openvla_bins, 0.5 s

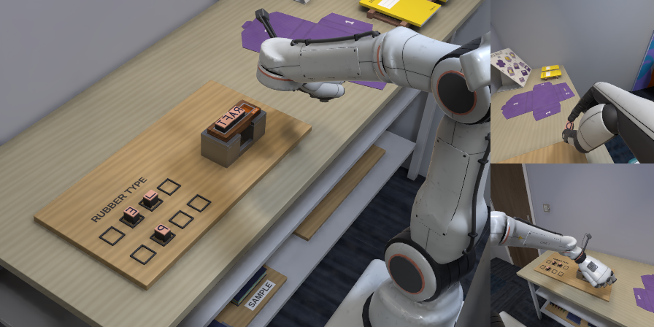R 116 -183 1637, -26 19 95, 92 -26 30, 8, tips 21 45 176, 23 86 178, 9 64 89, -15 61 80, -31 59 73. Base. Camera 1106, 4 -74 -67

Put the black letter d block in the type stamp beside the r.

116 113 109 130 76 80 0 128 128 128 128 128 128 128 128 128 128 128 128 128 128 128 128 128 128
